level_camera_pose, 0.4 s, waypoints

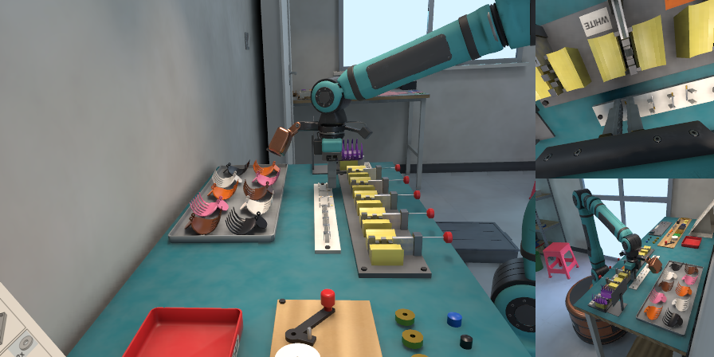R 149 333 1026, 0 100 0, -15 0 -99, 9. Camera 365, -2 29 96, 100 5 0
R537583507500600500485500401009

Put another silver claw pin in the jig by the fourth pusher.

R537586507500600500485500401009
